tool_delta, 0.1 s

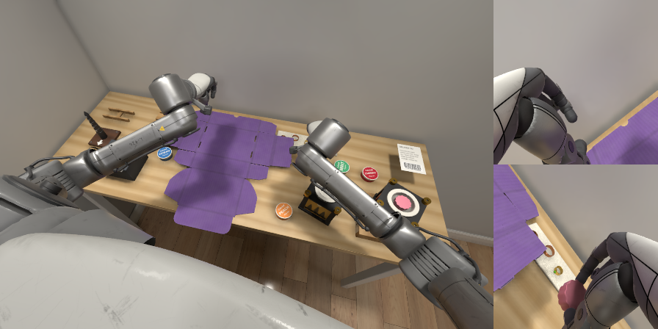R 229 610 474, 23 97 6, 1 -6 100, 21, tips 15 25 122, 17 76 124, 7 48 68, -11 46 61. L -121 517 594, 5 95 31, -31 31 -90, 14, tips 16 -29 122, 18 -72 124, 6 -47 80, -11 -44 71. Base. Head 24 56. Camera 1510, 0 83 56, 100 0 0

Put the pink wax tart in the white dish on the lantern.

R489485468490506485485t500506499i501494499m500500500r500499500 L501500499500500500499t500500500i500500500m500500500r500500500 B500500500 E499500
